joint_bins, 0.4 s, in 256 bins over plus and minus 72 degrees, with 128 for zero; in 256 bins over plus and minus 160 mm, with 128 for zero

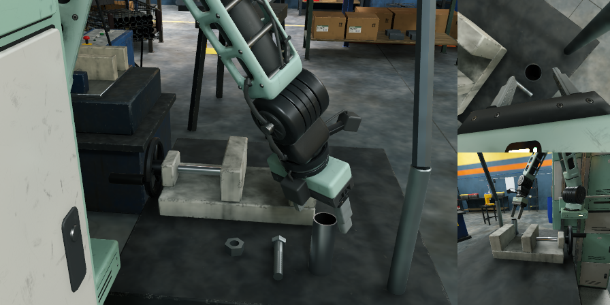R joints 45 14 -26 135 66 21 -91, 415 -495 118, 34 -28 -90, -64 -77 0, 74. Torso joints 729. Camera -233 -413 525, 90 9 -43, 10 -99 1

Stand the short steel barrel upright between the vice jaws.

133 135 135 127 149 125 110 172 128
